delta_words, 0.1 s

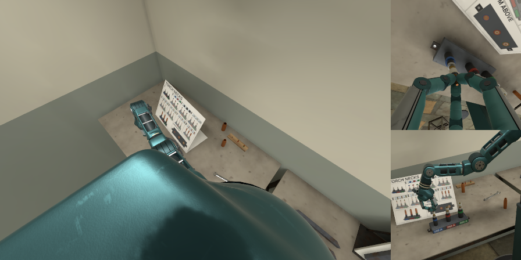R -265 711 417, 17 97 -15, 72 -22 -66, 3, tips 0 -9 151, 9 5 152, -8 5 152. Base. Camera 867, 0 85 53, 100 0 0

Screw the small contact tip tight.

R right 0 ccw 2 open 1t500499500i501500500m499501500 B500500500
